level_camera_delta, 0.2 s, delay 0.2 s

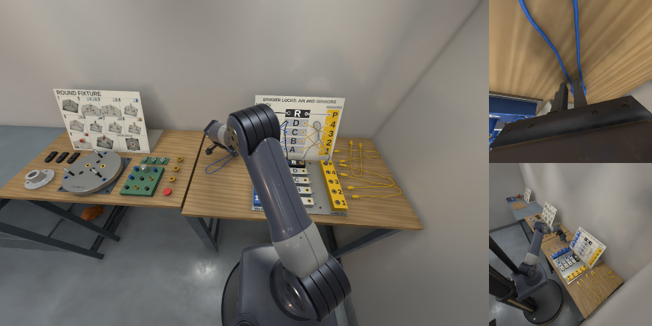R -47 640 582, 31 91 29, -69 1 73, 13. Base. Camera 662, 0 78 63, 100 0 0

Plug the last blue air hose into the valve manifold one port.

R500503500501500500500 B500500500
